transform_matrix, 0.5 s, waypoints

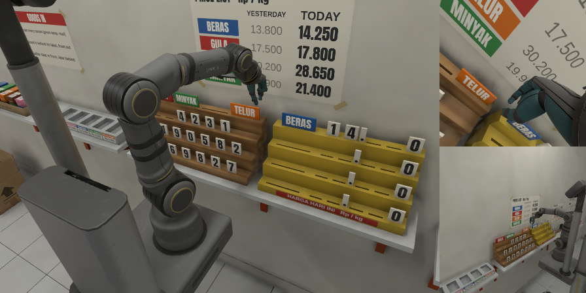R 462 -53 1126, 9 -1 -100, 99 -7 10, 6, tips 12 26 104, 13 53 105, 5 37 62. Base. Camera -345 -439 1585, 68 46 -57, 51 -86 -9
matrix: 0.074 0.993 0.095 0.462 0.997 -0.073 -0.012 -0.053 -0.005 0.095 -0.995 1.126; gripper: 0.006; thumb: 0.012 0.026 0.104; index: 0.013 0.053 0.105; middle: 0.005 0.037 0.062
base: 0.000 0.000 0.000

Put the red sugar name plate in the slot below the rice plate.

matrix: 0.071 0.995 0.076 0.463 0.997 -0.071 -0.008 0.153 -0.003 0.076 -0.997 1.128; middle: 0.005 0.037 0.061
